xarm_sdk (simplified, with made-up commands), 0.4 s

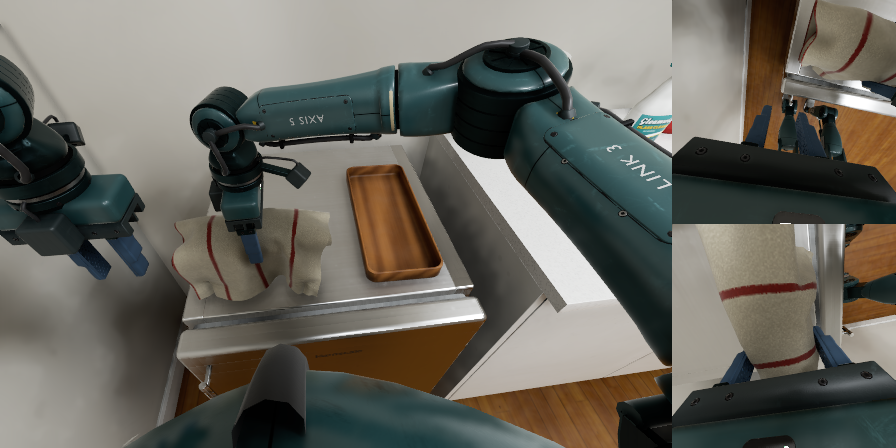R 463 69 970, -2 1 -100, -100 0 2, 74. L 366 217 1051, 0 1 -100, -4 -100 -1, 35. Base. Head -9 46. Camera 109 -12 1353, 68 -11 -72, -15 -99 0
right.set_servo_cartesian([463.0, 69.0, 969.9, 179.1, 0.3, -90.2])
right.set_gripper_position(571)
left.set_servo_cartesian([365.7, 216.7, 1051.1, -179.5, -0.2, -2.2])
left.set_gripper_position(270)
base.move(0.0, 0.0, 0.0)
head.move(-8.8, 46.1)

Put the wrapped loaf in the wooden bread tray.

right.set_servo_cartesian([463.0, 69.0, 970.3, 179.0, 0.3, -90.1])
right.set_gripper_position(552)
left.set_servo_cartesian([365.6, 216.7, 1051.3, -179.5, -0.2, -2.2])
base.move(0.0, -0.2, 0.0)
head.move(-8.6, 46.1)
